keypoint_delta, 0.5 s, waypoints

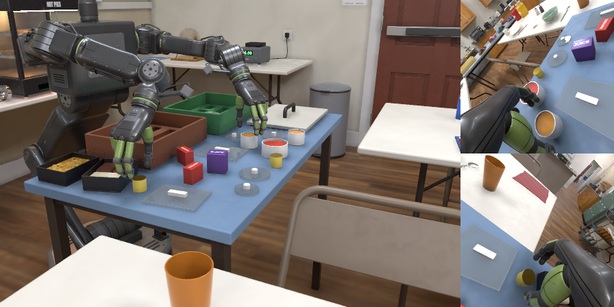R -215 358 904, -1 100 -1, -43 -1 -90, 56, tips 15 11 124, 24 82 125, 6 82 125, -10 41 66, -21 39 59. L 55 354 1217, 1 100 0, -56 1 83, 81, tips 15 2 125, 24 -95 125, 7 -95 125, -10 -40 66, -22 -39 59. Base. Camera 417, 0 34 94, 100 1 0

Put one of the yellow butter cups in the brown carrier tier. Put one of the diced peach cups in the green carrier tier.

R502513501496500490504499508t500505500i500495500m500495500l500500500 L502514501505500489492501511t500490500i500505500m500505500r500500500l500500500 B500500500
